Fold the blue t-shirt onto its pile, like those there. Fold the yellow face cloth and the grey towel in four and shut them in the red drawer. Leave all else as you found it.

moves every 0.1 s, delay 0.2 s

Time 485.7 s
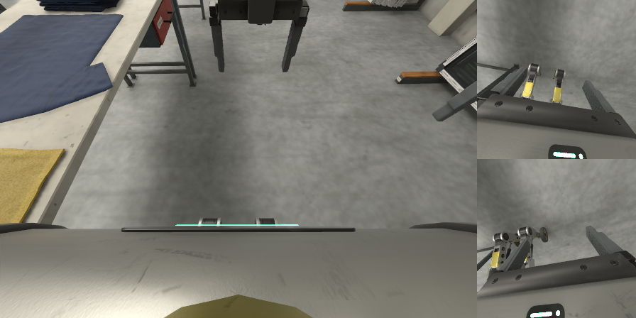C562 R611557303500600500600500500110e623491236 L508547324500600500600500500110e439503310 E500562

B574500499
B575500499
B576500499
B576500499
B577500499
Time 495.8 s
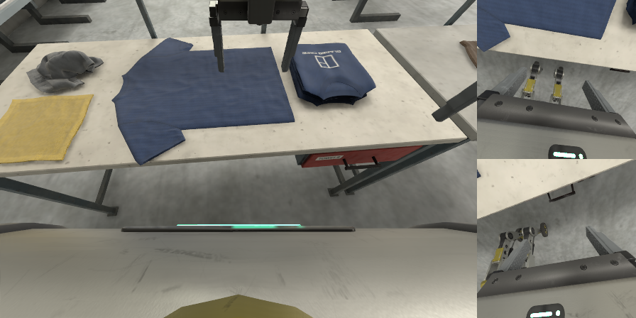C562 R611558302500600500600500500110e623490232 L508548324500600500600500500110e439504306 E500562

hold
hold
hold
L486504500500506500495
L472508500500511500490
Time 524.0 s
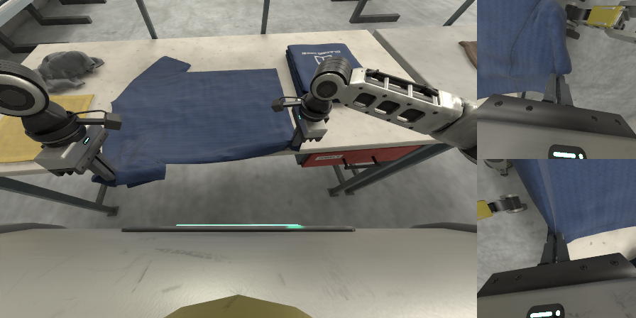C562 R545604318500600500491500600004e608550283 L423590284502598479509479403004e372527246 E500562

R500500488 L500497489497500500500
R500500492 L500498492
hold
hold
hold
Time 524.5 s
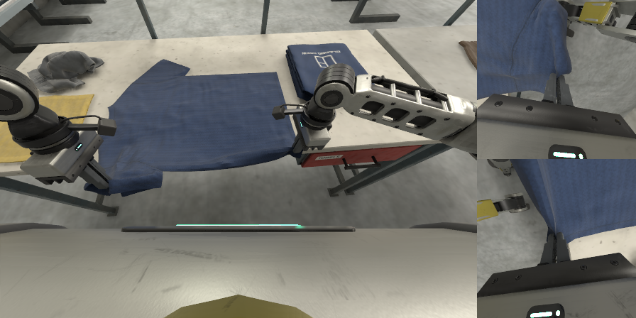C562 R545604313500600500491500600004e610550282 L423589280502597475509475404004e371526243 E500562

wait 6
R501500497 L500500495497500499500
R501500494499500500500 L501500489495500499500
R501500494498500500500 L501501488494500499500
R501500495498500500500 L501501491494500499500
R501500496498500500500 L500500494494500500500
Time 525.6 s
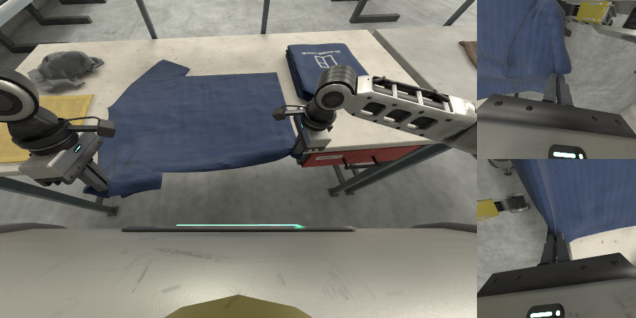C562 R545604312500600499491501600004e610550281 L423589277503596471508471405004e371526243 E500562

R500499497498500500500 L500499496494500500500
R500498499498500500500 L500498500
R500498501497500500500 L500496504
R500498503496500499500 L500494509501500500500
R500497504496500499500 L500492513
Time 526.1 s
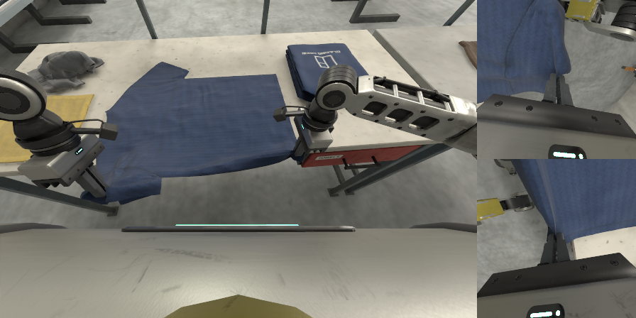C562 R545603310500600495491505600004e610550281 L423589275503593463508463408004e371527245 E500562

R500496505496500500500 L499489516501500500500
R500495505496500500500 L499487518501500500500
R499495506497500500500 L499487520501500500500
R499496507497500499500 L499488520501500500500
R500497506496500499500 L499489520
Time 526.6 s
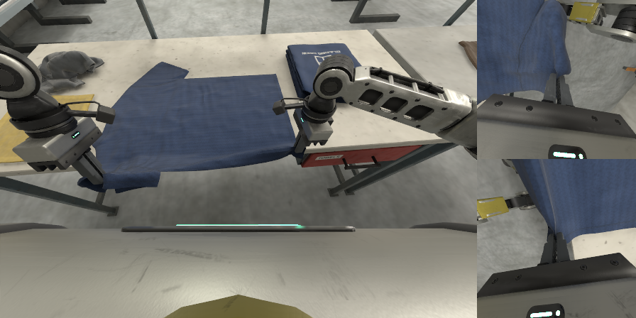C562 R545601312501599488491512599004e608549284 L423584283503593464508464407004e372527250 E500562

R500496506496500500500 L499490519501500500500e503496514
R500496506496500500500 L499492519e503495514
R500497506497500500500 L499493519501500500500
R500498506497500499500 L499493519501500500500
R500497506496500499500 L499493519
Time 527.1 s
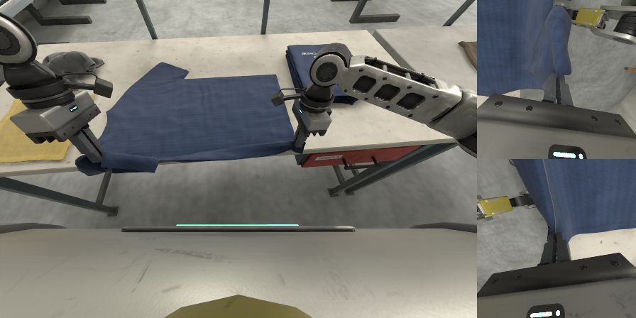C562 R545600316501598481491519598004e605549288 L422578294503594466508466406004e374526258 E500562

R500497506496500500500 L499493520502500500500
R500497506496500500500 L499494520
R500497506496500500500 L499494520
R500498506496500499500 L500496520501500501500
R500499506496500499500 L499497520
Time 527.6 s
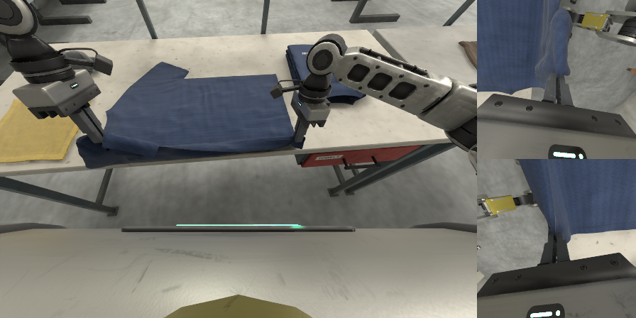C562 R545598319502597474491526596004e601548291 L422575304504595468508468406004e377525265 E500562

R500499506496500500500e495494506 L499498519501500500500
R500500506497500500500e496490507 L499500518
R500500507497501500500e495492507 L500503517
R500501507497500499500 L500506516
R500502506496500500500 L500507517
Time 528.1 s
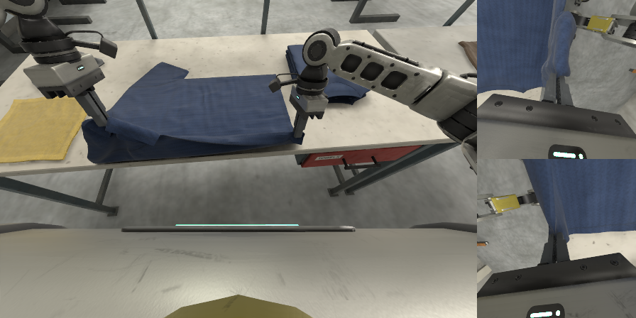C562 R545598322503595468491532594004e599545294 L421574314503595469509469405004e380525272 E500562

R500503506496500500500 L499509517
R500503506497500500500e493496506 L499511516
R500503506497500499500e492495507 L499512516
R500503506497500499500e492494507 L499513516
R500504506496500500500 L500514516
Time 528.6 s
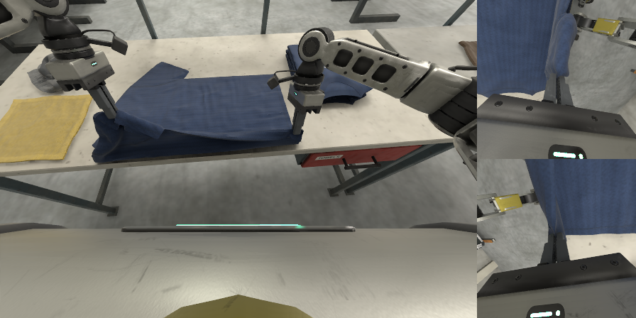C562 R545599326503592462492538592004e595544297 L421578323503595469509469405004e384527278 E500562

R500503506496500500500 L500514515
R501504505496500499500 L499513514
R500504504497500499500 L499513514
R500503504497500500500 L499512514
R500503504497500500500 L500512514
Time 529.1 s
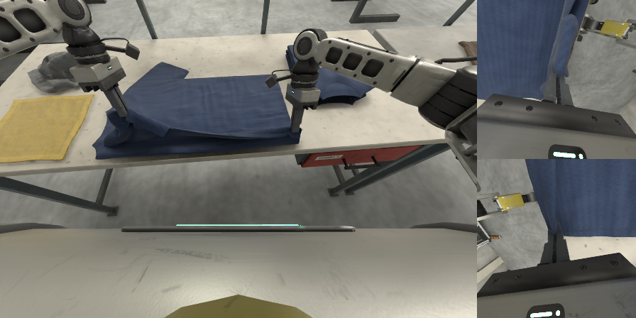C562 R545601329504589456492545589004e590544300 L421586331503595469509469405004e389530284 E500562

R500504504497500500500 L500513514
R500504504497500500500e493497504 L499513513499500500500
R500504504e493496505 L499513513
R500503505498500499500e492497504 L499513513
R500504504497500499500e491498504 L499513513
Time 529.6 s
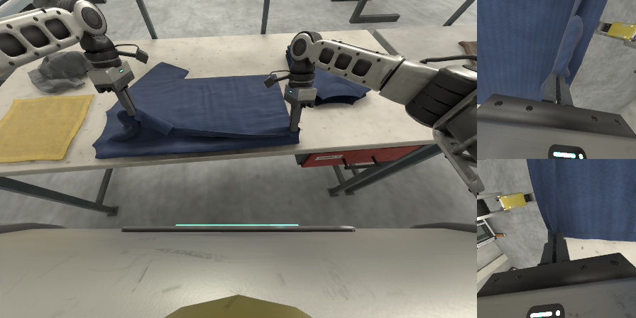C562 R545603331504587451492549587004e586544302 L420593339503595468509468406004e394533289 E500562

R500504504497500500500 L499514513
R500504503497500500500 L500514512499500500500
R500504503497500500500 L500514512
R500504503 L499515512
R500504503498500499500 L499515511
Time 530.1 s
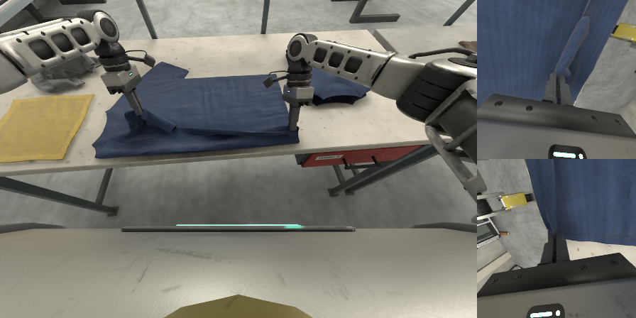C562 R545605333504584447492553584004e581544304 L420599345504594467508466406004e402536295 E500562

R500505502497500499500 L499515511500500500500
R500505502497500500500 L499514511
L500509507
hold
hold
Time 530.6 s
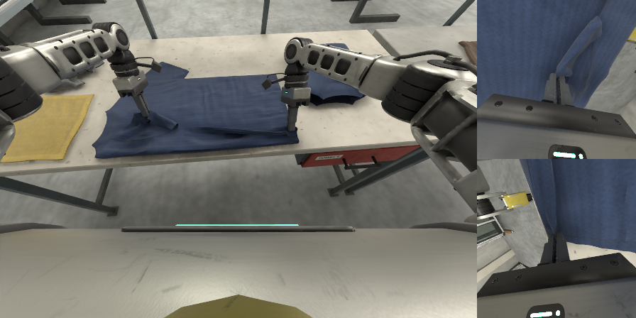C562 R545607334505582443493557582004e577545305 L420607351504594466508466406004e410540300 E500562

hold
hold
hold
hold
R500500502499500500510 L500500502499500500506
R500500504499500500516 L499500504499500500515
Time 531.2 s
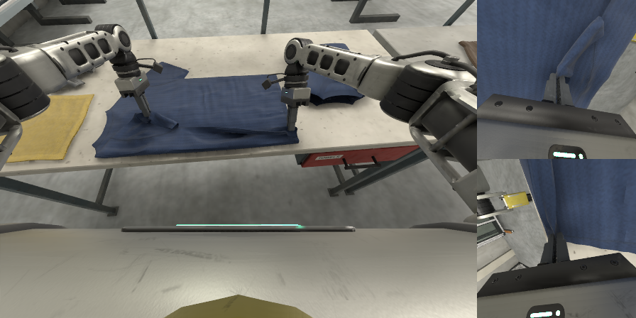C562 R545607334505582443493557582004e577545305 L420607351504594467508466406004e410540300 E500562

R500500505 L500499505
R500500505500500500510 L500499505500500500511
R499500505 L500499505
R499500504 L500499504
R500500503
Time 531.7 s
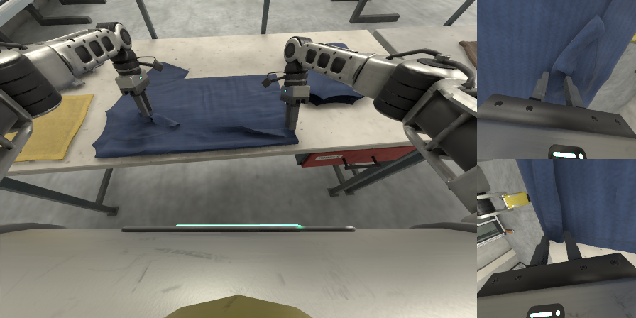C562 R545607337504582442492558581030e573545306 L419607354504594466508465407030e415540302 E500562

L500500501
hold
hold
R499499493505500500496 L502500493503500501496e477494490
R498497487509500500500 L505499485506500501500
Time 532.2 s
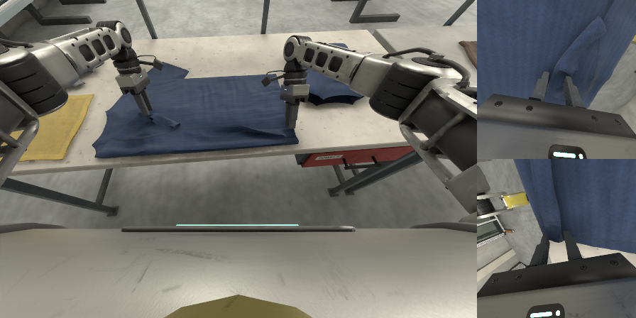C562 R545607338505582442493558581030e572545306 L419607354504594466508465407030e417540303 E500562

R499496484510500501500 L505497479506500501500
R498496483511500501496 L507497479507500500500
R498497481514500501500 L508498476509500500500
R497497479517500501496 L508499474511500501491
R497498481518500502500 L508499477511500501500
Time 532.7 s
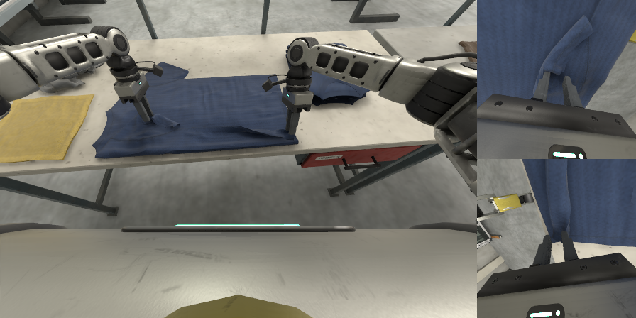C562 R544606329504592460492540591022e591544299 L422606344502598478509478403026e396537290 E500562

R497499485518500502495 L508499483511501501496
R498500490517500502500 L506500489511501501500
R499502493515499502500 L504502494510500500500
R500507495510499501500 L502507498
R500511497506500500500 L502511500
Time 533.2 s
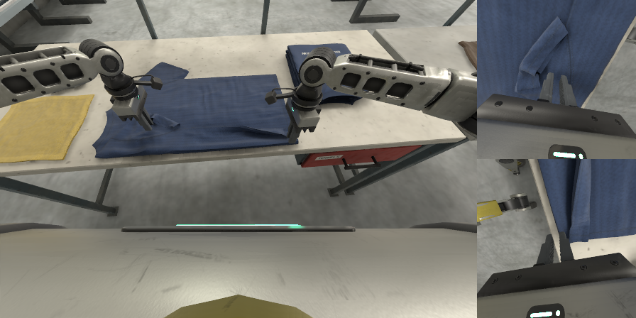C562 R543605322501600492491508599013e604543291 L426606336500600499509499400013e386535279 E500562

R500513499505500500500e503502497 L502513500
R500511500504500501500 L501511501
R500506503 L501506503
R499503506 L503502507
R499501510 L503500511
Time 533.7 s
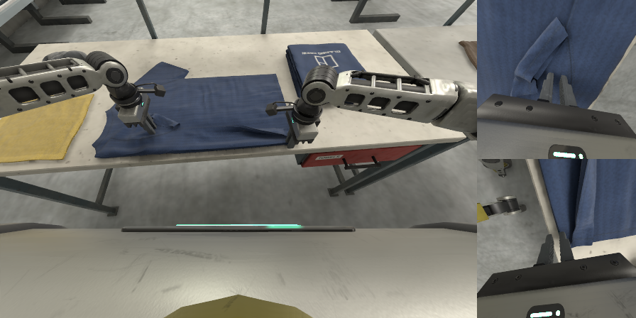C562 R543610322500600500491500600013e606544289 L426611337500600500509500400013e387537280 E500562

R499500514 L503500514e508498510
R498500517 L504500518
R498500520 L504500521
R498500522 L504500523
R498500523 L504499524
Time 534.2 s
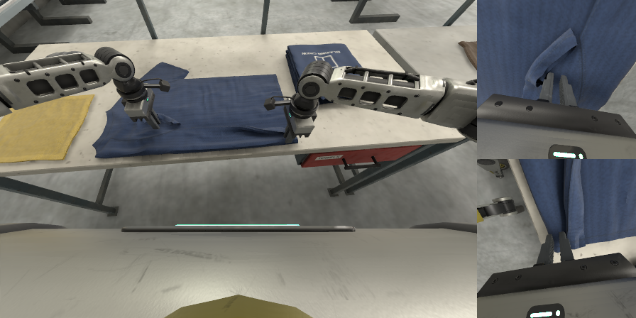C562 R542611330500600500491500600013e602544292 L428612345500600500509500400013e392538286 E500562

R498500523 L504499524
R498500523 L503500524
R498500523 L503500523
R498500521 L502500521
R498500518 L501500518
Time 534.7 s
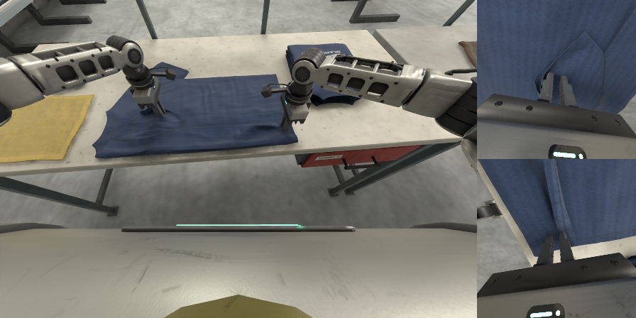C562 R541611343500600500491500600013e596544296 L430611359500600499509499400013e401540294 E500562

R499499516501500500503 L501500516501500501500
R499497514 L501497514502500501500
R499494512 L500494512503500500503
R499491511 L499490512503500500500
R499487511 L499486511502500500500
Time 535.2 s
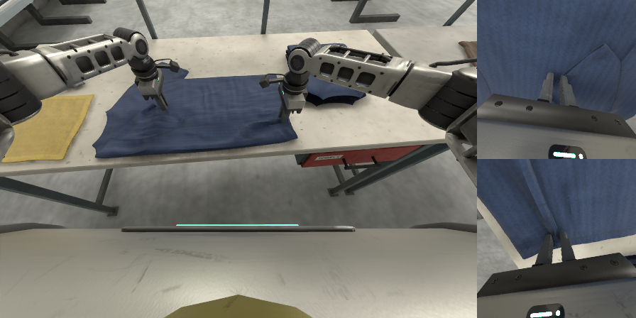C562 R540610350500600501491499600016e591544299 L431610366500600502509502400017e408540298 E500562

R499484511 L500483510502500500500
R499482509500500500504 L500482510503500500503
R499481508 L500481509503500501500e501488503
R499483507 L500482507
R500491504 L500490503
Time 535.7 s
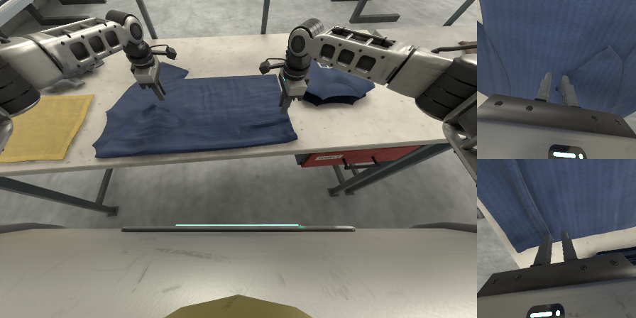C562 R540601355500600501491499600020e588540302 L430601371499600506509506401019e409536300 E500562

hold
hold
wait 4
B505500500
B517500500
B533500499
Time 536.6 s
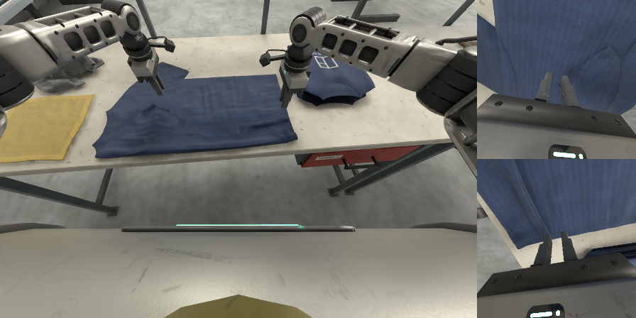C562 R540599357500600501491499600020e587539303 L430599372499600507509507401019e409534301 E500562

B546500498
B555500498
B560500499
B561500499
B557500498
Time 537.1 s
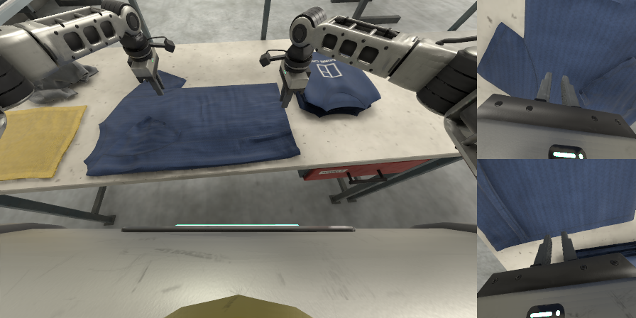C562 R540599357500600501491499600020e587539306 L430599372499600507509507401019e409534304 E500562

B548500498
B537500499
B523500500
hold
hold
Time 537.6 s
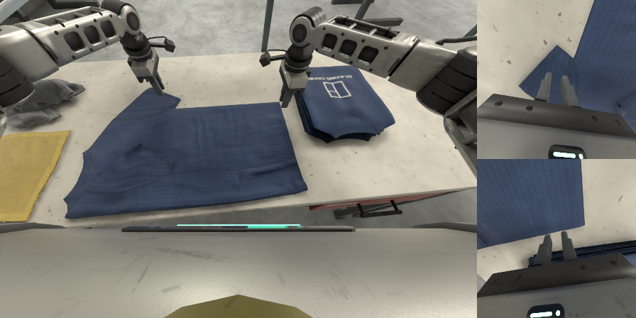C562 R540599356500600500491500600020e587539303 L430599372499600506509507401019e409534301 E500562

L499498499500499500503 B500500500
R499500503 L495500504501493498500
R498502508500500500503 L490502509501487497500
R497501508 L487502509502484496500
R497501506 L488501508502484496503
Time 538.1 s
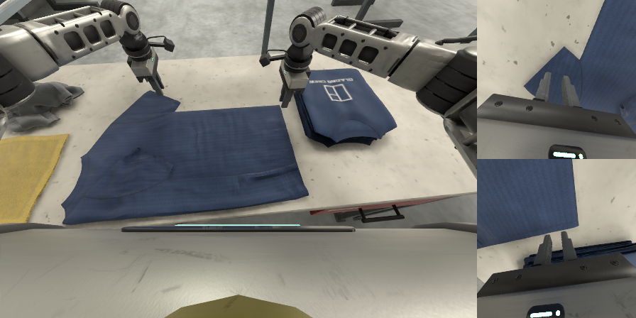C562 R539599357500600500491500600020e586539303 L429599373500600507516507402022e410535300 E500562

R497503506 L488502508502484496500
R498503506 L490502509502484496500
R498503506 L490503508502484496500
R498504506500500500504 L490504507501484496504
R498505505 L491504507502484496500
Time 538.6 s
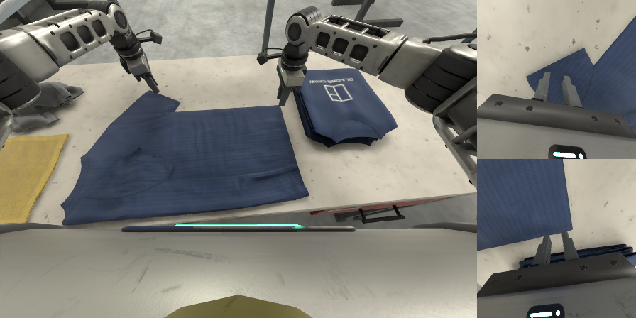C562 R538600361500600501491499600023e582540304 L423600378505599511544508411025e411536301 E500562

R498505505 L492503507502484496500
R498504504 L492504506502484496500
R499505504 L493504506502485496504
R499505503 L494505506502485496500
R499505503500499500503 L494505506502484496500
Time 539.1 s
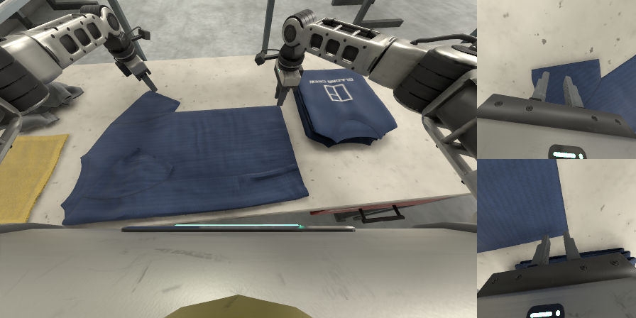C562 R537603363500600501491499600027e579541305 L418602381508598516569506428034e412538301 E500562

R499505502 L495505504501484496500
R499506501 L495505504501485496500
R499507501 L496506504501489497500
R500507501 L496507503501494498500
R500508501 L497508502501497499500
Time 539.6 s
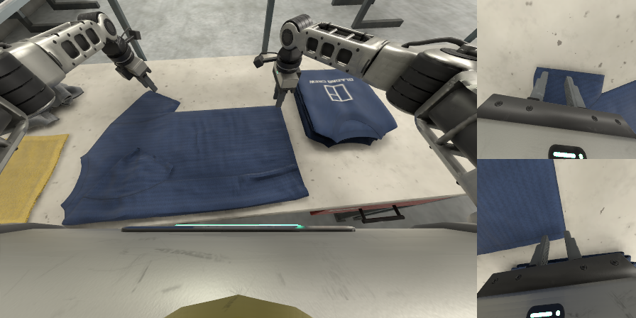C562 R536606365500600501490499600030e577542306 L415605384510597522587502450033e413540301 E500562

R499509501 L497509502501497499500
R499510501 L498510502500497499500
R500509500 L498510502500497499500
R500506500
L500502500
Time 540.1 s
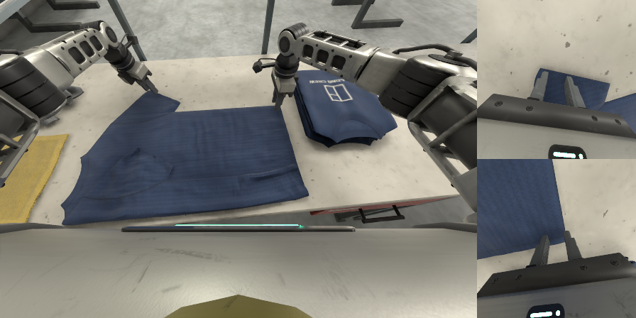C562 R536610365500600500490500600030e575544305 L414609385511597523590500456033e417542302 E500562

R500500500
hold
hold
R500501500 L500501500
L500502500
R500502500
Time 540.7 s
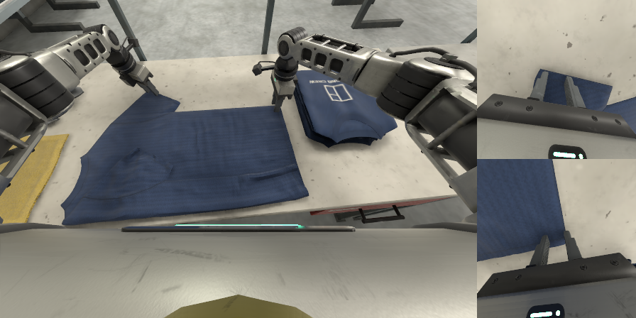C562 R536611365500600501490499600030e575545305 L414611385511597523590500457033e417543302 E500562

L501501501
R500502500 L501501501
L501501501
R500501500 L499502500
R500501500 L500502500500500500497
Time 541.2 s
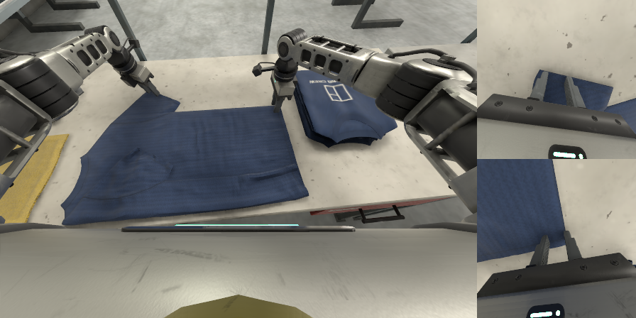C562 R536612365500600501490499600030e575545305 L414611385511597523590500457033e419543303 E500562

R500502500 L500502500
R500502500
R500502500 L500502500
R500502500500500500495 L500502501500500500495
R500502499
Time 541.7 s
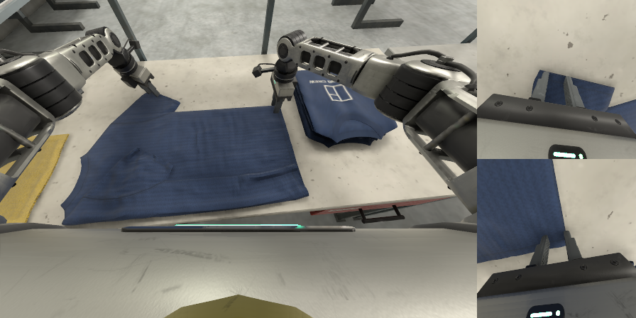C562 R536613365500600501490499600030e575545305 L414612385511597523590500457030e420543303 E500562

R500502498 L500502500
R500502498 L500502500
R500503498499500500495 L500502500500500500495
R501503498 L500503501
R501503498 L500503501500500500497
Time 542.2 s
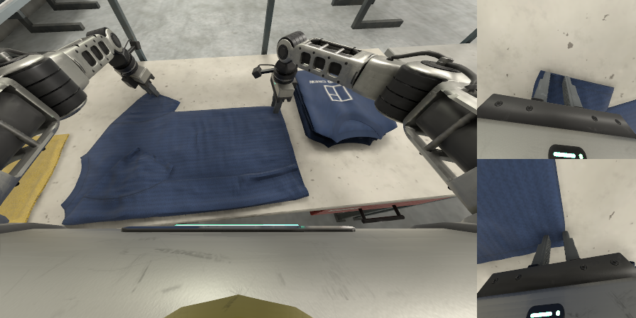C562 R536613365500600500490500600019e575546305 L414612386511597524590500457021e422543304 E500562

hold
R500504499500500500496 L500503500500500500497
R501504498
R501504497500500500497
L500504500
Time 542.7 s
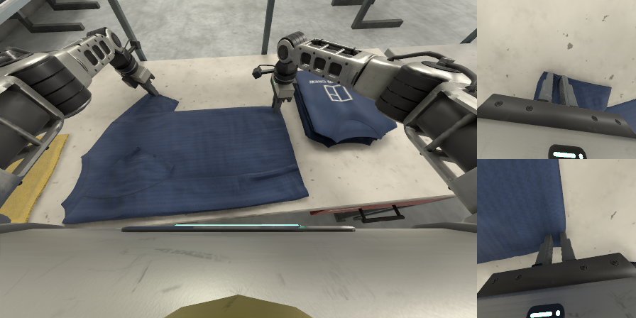C562 R536613364500600501490499599016e576546305 L414612386512596524590500457015e423543305 E500562

R501503498499500500493 L500504500500500501493
R501503496499500500493 L500504500500500501493
R501504495 L499503499499500500495
hold
L500504500500500500500
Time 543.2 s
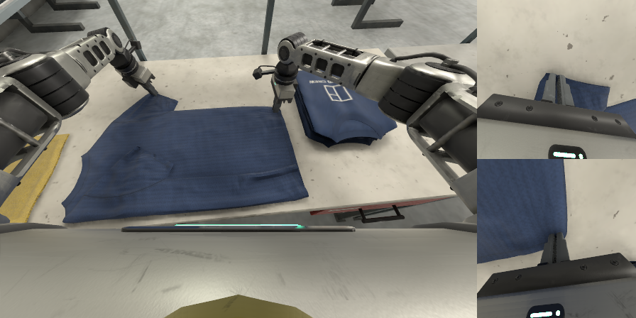C562 R536613363500600501490499599003e577546305 L414612386511597524590500457003e423543305 E500562

R500503498
hold
hold
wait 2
R501501499 L500501499
R501499498 L500498498
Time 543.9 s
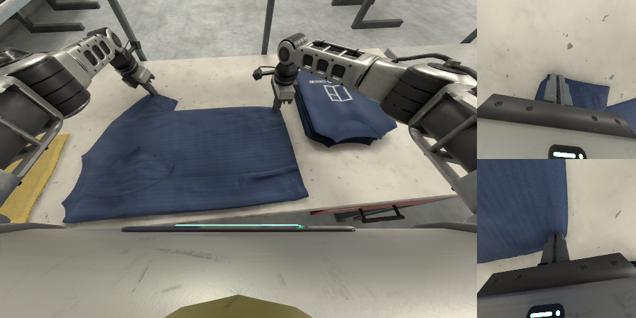C562 R536613362500600501490499599003e578546304 L414612386511596524590500457003e423543305 E500562

R501497498500501499500 L500494497500499500500
R500495499 L500491496
R500494499500500500495 L500490495500499500500
R500494498 L501490494499499500500
R500494498 L501488493499498500500
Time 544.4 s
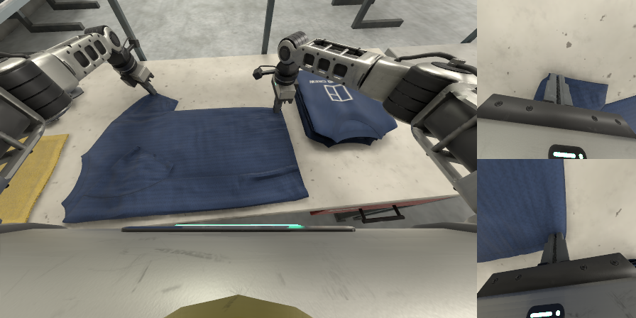C562 R536612361501600500491500600002e579545304 L414610384511597524591501458003e413543300 E500562

R500494498501500500500 L501487492500498500500
R500493497502500500500 L500486490500498500500
R501493496502500500500 L501485488500497500500
R501493495502500500500 L502483486500497501500
R501494495502500500500 L502482484500498501500
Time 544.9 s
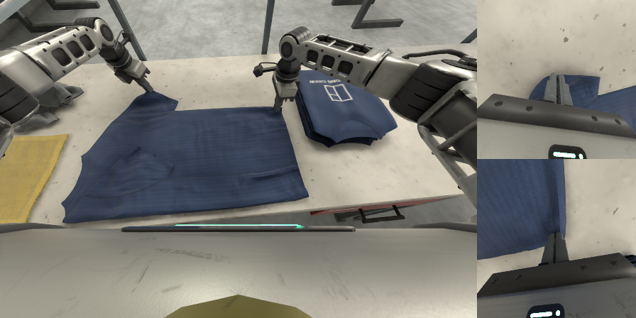C562 R536608360500600502490498600001e582544303 L415603380509597524592500461003e403540295 E500562

R501494495 L502481483500498500500
R500494494502500500500 L501481482500497500500
R501493494 L501481481500497500500
R501493493502500500500 L502481481500497500500e484488486
R501494493502500501500 L502481481500497500500
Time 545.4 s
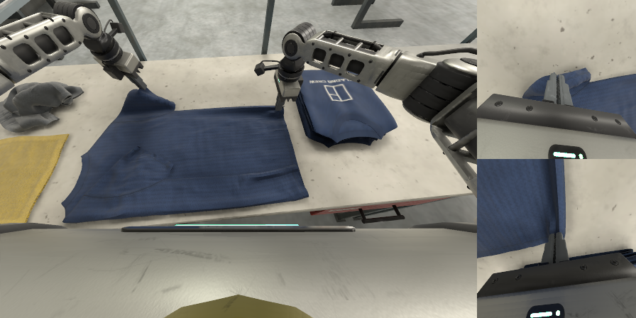C562 R537605357500600506490494599001e587543302 L415593371507597525594502466003e392536287 E500562

R501495493502500501500 L502482481499498500500
R501495494502500500500 L502483482499498500500
R500494494502500500500 L502484482500497500500
R500494494502500500500 L502484482500497500500
R501495494502500500500 L502484482500497500500
